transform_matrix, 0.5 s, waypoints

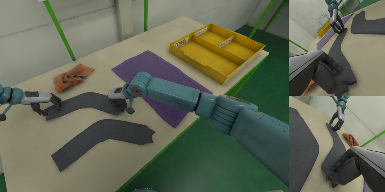R 513 85 17, 3 6 -100, 49 87 7, 14, tips 15 24 125, 21 50 125, 4 57 126. L 520 377 16, 3 -6 -100, -47 88 -7, 36, tips 15 -8 124, 21 -59 125, 4 -59 125. Base. Head -5 52. Camera 142 -7 555, 62 -5 -79, -8 -100 0
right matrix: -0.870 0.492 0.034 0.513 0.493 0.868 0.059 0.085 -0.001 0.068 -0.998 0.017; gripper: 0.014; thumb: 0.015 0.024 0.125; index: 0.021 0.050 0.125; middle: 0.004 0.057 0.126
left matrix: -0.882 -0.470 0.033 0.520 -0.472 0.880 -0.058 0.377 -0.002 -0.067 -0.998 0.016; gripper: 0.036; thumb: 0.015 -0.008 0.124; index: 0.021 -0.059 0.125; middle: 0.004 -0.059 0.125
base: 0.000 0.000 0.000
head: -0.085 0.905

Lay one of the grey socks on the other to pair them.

right matrix: -0.867 0.496 0.057 0.516 0.499 0.861 0.100 0.091 0.000 0.115 -0.993 0.012; gripper: 0.000; thumb: 0.015 0.037 0.125; index: 0.021 0.047 0.125; middle: 0.004 0.048 0.126
left matrix: -0.881 -0.470 0.049 0.523 -0.472 0.875 -0.105 0.371 0.006 -0.115 -0.993 0.012; gripper: 0.014; thumb: 0.016 -0.012 0.124; index: 0.021 -0.050 0.124; middle: 0.004 -0.052 0.125
head: -0.083 0.906
